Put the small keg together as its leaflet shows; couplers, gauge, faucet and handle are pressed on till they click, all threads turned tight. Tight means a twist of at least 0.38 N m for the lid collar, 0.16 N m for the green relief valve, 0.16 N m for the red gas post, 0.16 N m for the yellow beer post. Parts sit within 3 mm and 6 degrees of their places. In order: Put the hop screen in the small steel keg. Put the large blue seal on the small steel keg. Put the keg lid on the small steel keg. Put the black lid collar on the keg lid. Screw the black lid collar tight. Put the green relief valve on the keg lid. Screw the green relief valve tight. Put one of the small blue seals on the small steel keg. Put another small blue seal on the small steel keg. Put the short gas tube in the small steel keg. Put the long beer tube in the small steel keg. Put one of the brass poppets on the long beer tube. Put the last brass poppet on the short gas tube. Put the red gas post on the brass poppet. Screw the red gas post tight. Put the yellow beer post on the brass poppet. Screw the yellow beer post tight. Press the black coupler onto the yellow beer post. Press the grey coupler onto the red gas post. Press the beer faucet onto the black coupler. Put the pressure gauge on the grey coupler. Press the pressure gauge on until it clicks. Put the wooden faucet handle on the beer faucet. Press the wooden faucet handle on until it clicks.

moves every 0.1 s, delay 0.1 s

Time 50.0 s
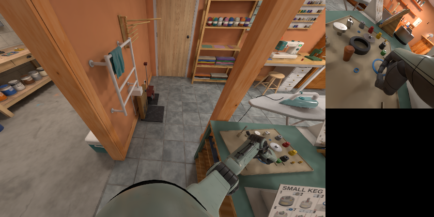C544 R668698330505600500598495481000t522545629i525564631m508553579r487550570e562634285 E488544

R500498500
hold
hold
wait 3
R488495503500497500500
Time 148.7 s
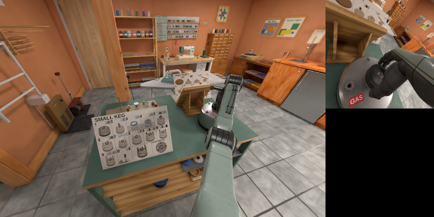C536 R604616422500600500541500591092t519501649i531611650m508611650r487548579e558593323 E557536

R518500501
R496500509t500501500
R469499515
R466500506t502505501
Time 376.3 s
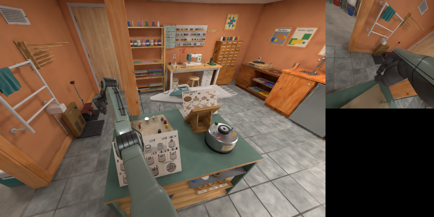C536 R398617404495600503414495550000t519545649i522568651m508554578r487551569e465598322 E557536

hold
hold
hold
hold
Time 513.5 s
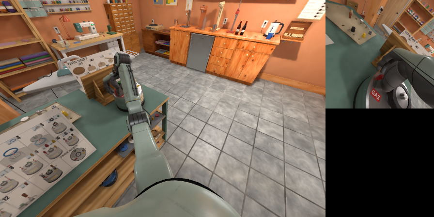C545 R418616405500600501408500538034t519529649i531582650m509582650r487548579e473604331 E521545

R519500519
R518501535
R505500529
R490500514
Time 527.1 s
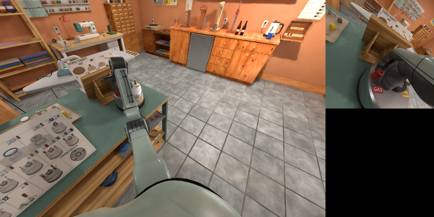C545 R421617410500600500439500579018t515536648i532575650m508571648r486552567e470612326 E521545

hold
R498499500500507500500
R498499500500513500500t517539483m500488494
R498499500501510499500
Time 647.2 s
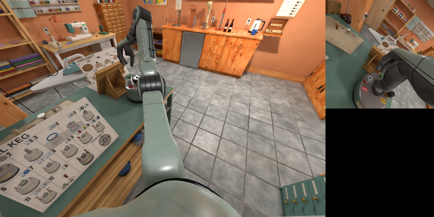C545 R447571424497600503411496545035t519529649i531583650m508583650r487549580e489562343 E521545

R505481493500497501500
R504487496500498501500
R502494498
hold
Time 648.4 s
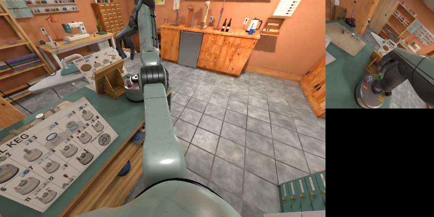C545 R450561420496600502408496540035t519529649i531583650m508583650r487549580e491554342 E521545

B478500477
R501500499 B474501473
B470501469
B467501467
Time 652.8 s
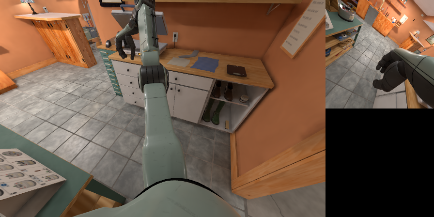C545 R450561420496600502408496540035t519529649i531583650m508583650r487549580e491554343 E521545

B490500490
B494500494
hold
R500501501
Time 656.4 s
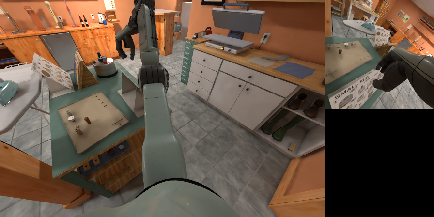C545 R450561420497600502408496540034t519529649i531582650m508583650r487549580e491554342 E521545

hold
hold
hold
B501500501
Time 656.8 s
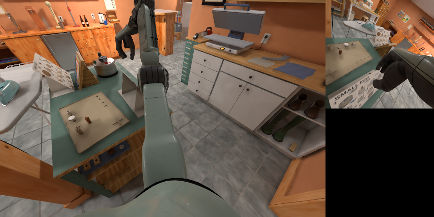C545 R450561420497600502408496540034t519529649i531582650m508583650r487549580e491554342 E521545

B503500505
B507500513
B511500523
R499501501 B516501532
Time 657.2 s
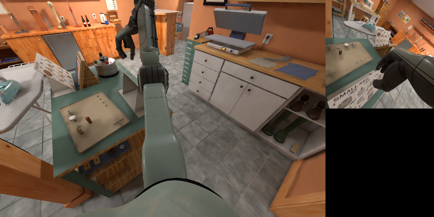C545 R450561420497600502408496540034t519529649i531582650m508583650r487549580e491554343 E521545

B520501539
R498500500 B524501545
B527501552
B530502559
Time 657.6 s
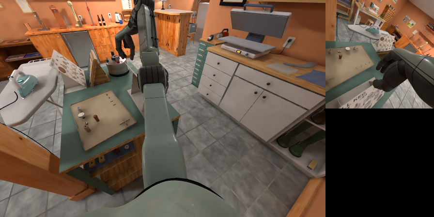C545 R449561420497600502408496540034t519529649i531582650m508583650r487549580e491554343 E521545

B532502563
R498501500 B534503565
R499500500 B535503567
B536503567
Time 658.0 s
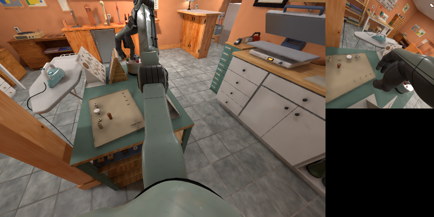C545 R449561420497600502408496540034t519529649i531582650m508583650r487549580e491554342 E521545

B536503566
B535503566
B534503563
B533503559
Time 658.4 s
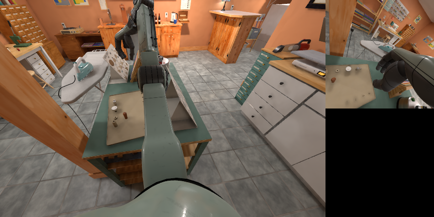C545 R449561420497600501408496540034t519529649i531582650m508583650r487549580e491554342 E521545

B531503554
R501500500 B528502548
B525502542
B521502537
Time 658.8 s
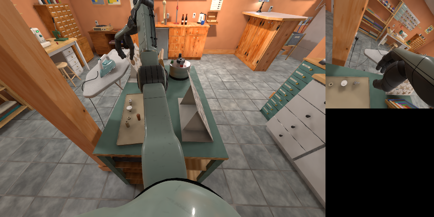C545 R449561420497600501408497540034t519529649i531582650m508583650r487549580e491554342 E521545

R500499499 B518502531
R501499499 B514501523
B509501516
R503500500 B504501509
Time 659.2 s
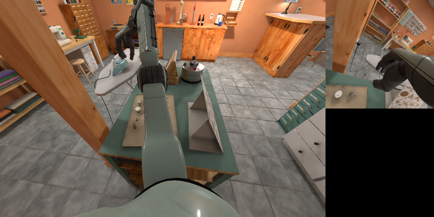C545 R449561420497600502408497540034t519529649i531582650m508583650r487549580e491554342 E521545

hold
hold
hold
hold
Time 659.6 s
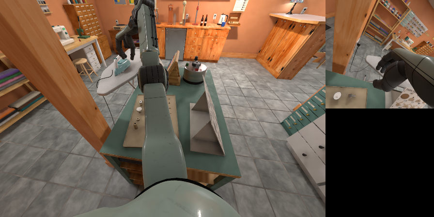C545 R450561420497600502408496540034t519529649i531582650m508583650r487549580e491554342 E521545

hold
hold
hold
hold
hold
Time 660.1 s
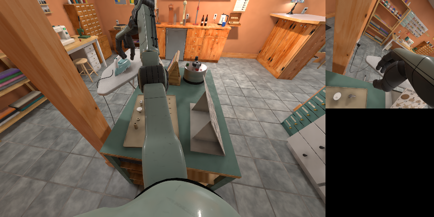C545 R450561420497600502408496540034t519529649i531582650m508583650r487549580e491554342 E521545

R502515499500497500500t500502500i500499500m500499500 B500500500
R503531498500495500500t501508498i500496499m500496499r500500498
R504544499500493500500t500502500i500499500m500499500r500499500
R505549499500492500500t500499500r500500501
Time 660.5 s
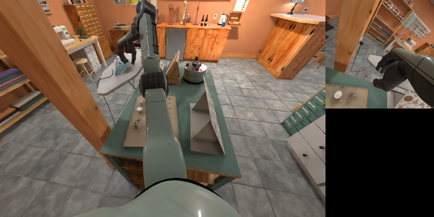C545 R450570420497600502406496535027t520534648i531580649m508581649r487549579e492561343 E521545

R505551497499492500500
R505551497499491500500
R506551497500491500500
R506551497500492500500
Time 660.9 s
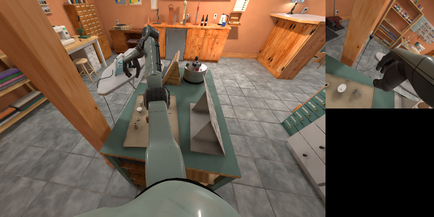C545 R453593419496600501402496522031t520531648i531581650m508582650r487549580e494578343 E521545

R505551498500492500500
R505550498500491500500
R505550497500491500500
R505548497500492500500
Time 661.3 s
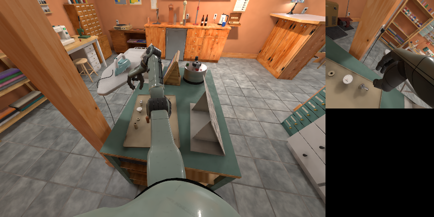C545 R455616418496600501400496509031t520531648i531581650m508582650r487549580e496590341 E521545

R504542498500493500500
R503534499500494500500
R502525499500496500500
R501517499500498500500
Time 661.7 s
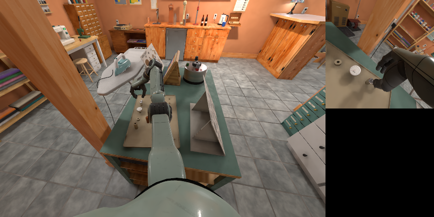C545 R457634417496600500400496498031t520531648i531581650m508582650r487549580e497596339 E521545

R501508499
hold
hold
R500500500
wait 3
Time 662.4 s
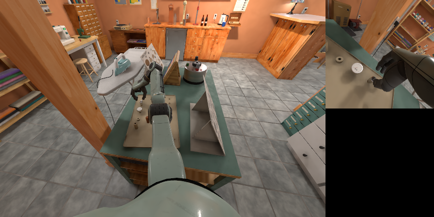C545 R457637417496600500400496497031t520531648i531581650m508582650r487549580e497597339 E521545

hold
R501507501
R501515501
R501520501
R500520500
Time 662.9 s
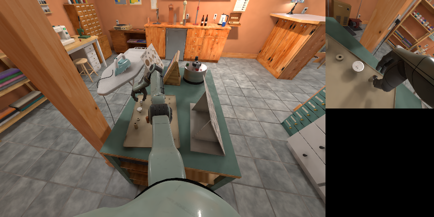C545 R457641417496600500400496497031t520531648i531581650m508582650r487549580e497598339 E521545

R500516500
R500511500
R500506500
hold
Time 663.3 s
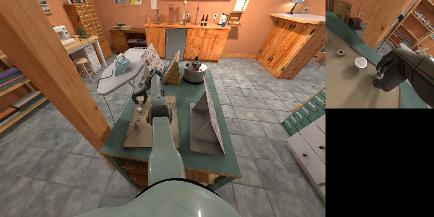C545 R457648417496600500400496497031t520531648i531581650m508582650r487549580e497600338 E521545

hold
Rt500501500i500498500m500499500
Rt500504500i500495500m500495500
hold
Rt500504500i500495500m500495500
Rt500503500i500495500m500495500
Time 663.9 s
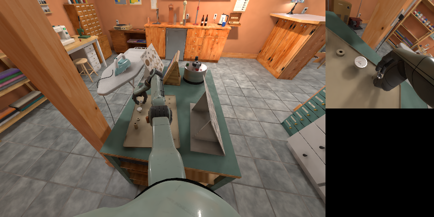C545 R457648417496600500400496497024t520534648i531577650m508578650r487549580e497600338 E521545

Rt500503500i500495500m500495500
Rt499500500i500495500m500495500
Rt500498500i500497500m500495500
Ri500500499m500495500
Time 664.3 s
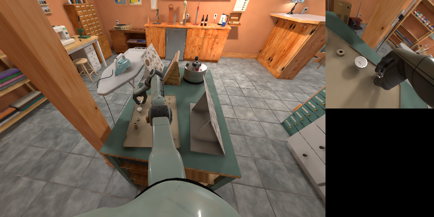C545 R457648417496600500400496497016t520536649i531572650m508572650r487549580e497600338 E521545

Ri500501500m500495500
Rt500504499i500498499m500500499
Rt500509498i499495499m500499498r500500497
Rm500499499r500500496
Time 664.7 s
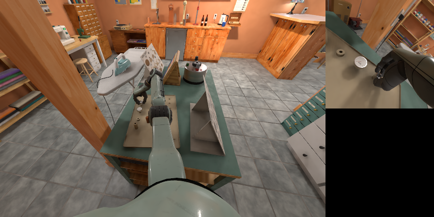C545 R457648417496600500400496497016t520534649i531571650m508568650r487549580e497600338 E521545

Rm500497499
Rt501508499i499495499r500500496
Rt501509498m500496498
Rt501510498i499494498r500500497
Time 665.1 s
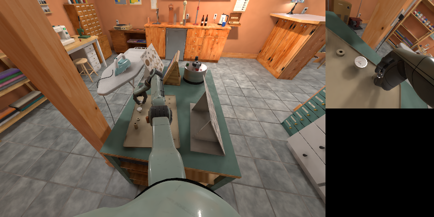C545 R457648417496600500400496497014t519536648i531570650m508568650r487549576e497600338 E521545

R500497500r500501497
R500483500500501500500r500501497
R499467500500502500500
R497455501500504500500r500501497
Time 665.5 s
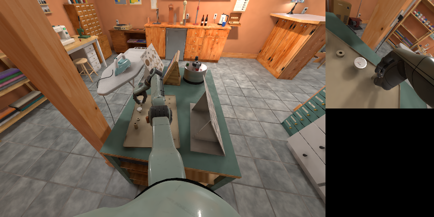C545 R457645417496600500400496498013t519537649i531570650m509568649r487550571e497600338 E521545

R495449502500506500500t501511497i499493498m499495498
R494447502500506500500t502513497r500501498
R494447502500506500500t502514496i499492497m499494497r500501499
R495447502500507500500m500495498
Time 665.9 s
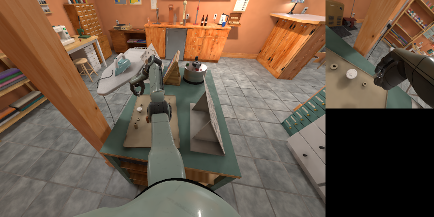C545 R455624418496600500400496506013t519537649i531569650m508568649r487551568e496594340 E521545

R495447502499507500500i498492497
R494447502499506500500
R494447502500506500500
R495447502501507500500
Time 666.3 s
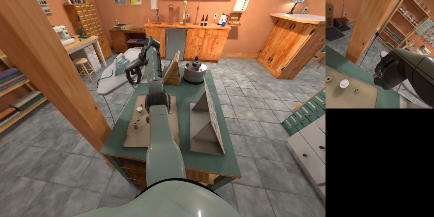C545 R453600419496600500401496516012t519537648i531570650m508568649r487551568e494581342 E521545

R495448502500507500500
R496455502500506500500
R496463502501504500500
R497473502500503500500
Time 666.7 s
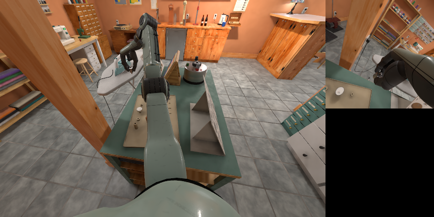C545 R450577420496600501404496526012t519537648i531570650m508568649r487551568e493565343 E521545

R498481501500503500500
R499490500
R500497500
hold
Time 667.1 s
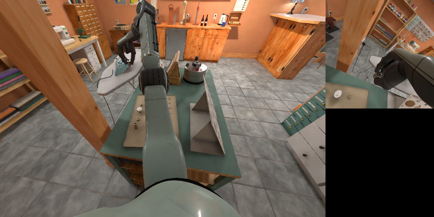C545 R449568420497600501405496530012t519537648i531570650m508568649r487551568e492556343 E521545

hold
hold
B495500494
B485500483
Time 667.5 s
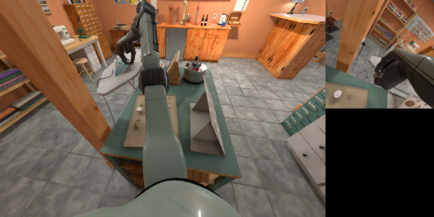C545 R449568420496600501405496530012t519537648i531570650m508568649r487551568e492557343 E521545

B475501471
R501496496t501511497m500496499 B467501462
R502497498t501509498i498493498m500497499 B460501455
B454502449
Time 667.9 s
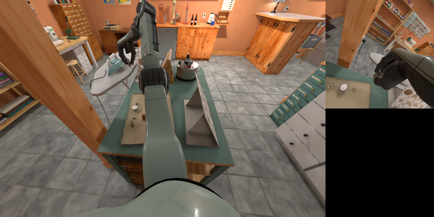C545 R450568420497600501405496530012t519537648i531570650m508568649r487551568e492556343 E521545

R500500500 B450502443
B449503441
B450503441
B453502446
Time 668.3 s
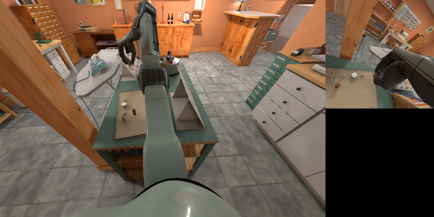C545 R450568421496600501405496530013t519537649i531570650m508568650r487551568e492556343 E521545

B457502453
B463502458
B472501467
R500500501 B481501479
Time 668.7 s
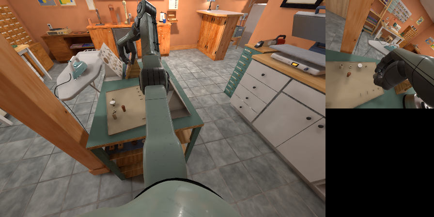C545 R450568421496600501405496530013t519537649i531570650m508568650r487551568e492557343 E521545

B491500490
R498502501 B500500495
B506500492
B511500483
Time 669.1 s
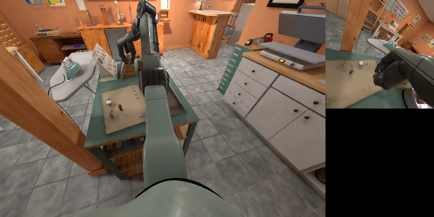C545 R450568420496600501405496530013t519537649i531570650m508568650r487551568e492557343 E521545

B515500475
R503499501 B520500468
B524499462
B528499456
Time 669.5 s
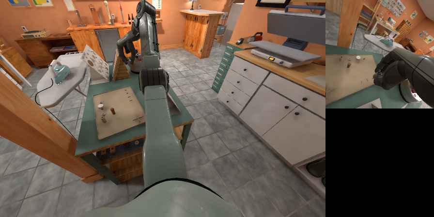C545 R450568420497600501405496530013t519537649i531570650m508568650r487551568e492557343 E521545

B531499452
B534499448
R501500500 B537498442
B540498438
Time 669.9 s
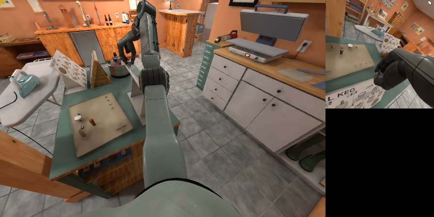C545 R450568420497600501405496530013t519537649i531570650m508568650r487551568e492556343 E521545

B542497436
B543497435
R502499500 B543497434
B543497434
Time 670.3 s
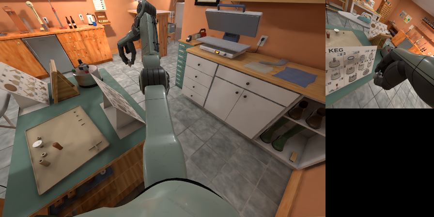C545 R450569420497600501405496530013t519537649i531570650m508568650r487551568e492556342 E521545

R501499499 B544497435
B543497437
B542497438
B540497441
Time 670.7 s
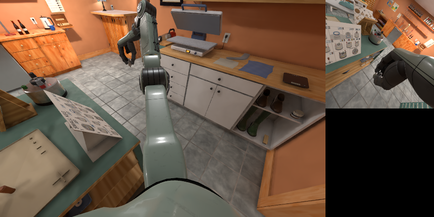C545 R450569420496600501405496530013t519537649i531570650m508568650r487551568e492556342 E521545

B537498445
Rt502510498m500498500 B534498449
B532498453
R499499499 B529498459
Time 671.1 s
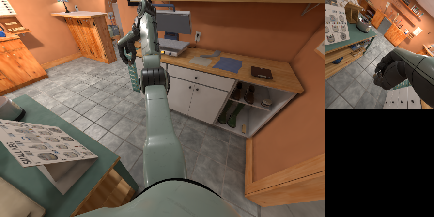C545 R450569420496600501405496530013t519537649i531570650m508568650r487551568e492556343 E521545

B524499465
B520499471
B515499477
R499499498 B511499484
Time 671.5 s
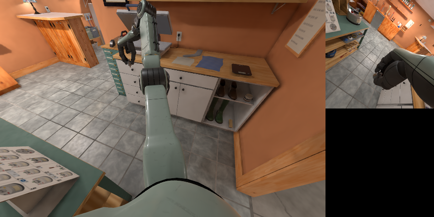C545 R450569420496600501405496530013t520537649i531570650m508568650r487551568e492556342 E521545

R498499499 B506499491
R498499499
hold
hold
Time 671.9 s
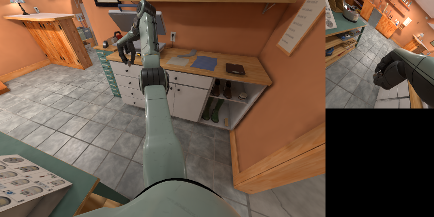C545 R449569420496600501405496530013t520537649i531570650m508568650r487551568e492556342 E521545

hold
hold
R500500500
hold
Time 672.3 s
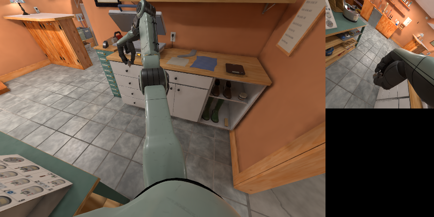C545 R449568420496600501405496530013t520537649i531570650m508568650r487551568e492557343 E521545

hold
hold
B500500500
B501500501
B504500504
